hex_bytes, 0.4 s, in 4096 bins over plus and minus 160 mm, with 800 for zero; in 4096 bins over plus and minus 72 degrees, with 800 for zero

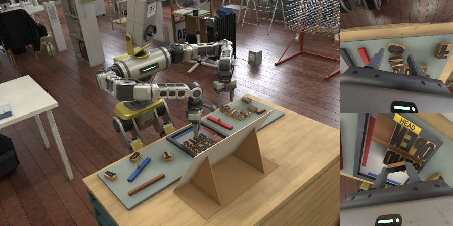R 45 820 1207, 0 100 0, -25 0 -97, 50. L 215 829 1478, 0 100 0, 94 0 34, 64. Base. Camera 904, -5 51 86, 100 10 0

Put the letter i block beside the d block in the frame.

95965F81A8068043CC9EC8008008008008008006BD800800800
